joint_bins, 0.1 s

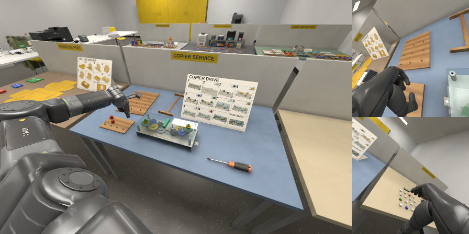R joints -31 63 45 131 57 -52 22, 405 -411 223, 42 2 -91, 91 5 42, 96, tips 15 -12 123, 21 106 124, 4 106 125, -13 107 122, -28 104 102. L joints 38 90 -51 85 57 -54 64, 400 676 97, -1 0 -100, -58 -81 0, 11, tips 17 -28 107, 18 -65 107, 6 -44 74, -10 -40 66, -21 -39 60. Torso joints 296. Base. Head 37 38. Camera 77 53 597, 61 47 -64, 60 -80 -2

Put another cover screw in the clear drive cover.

128 128 128 128 128 128 128 255 128 128 128 128 128 128 128 128 128 128 128 128 128 128 128 124 133 124 122 133 133 134 29 128 128 128 128 128 128 128 128 128 128 128 128 128 128 128 128 128 128 128 128 128
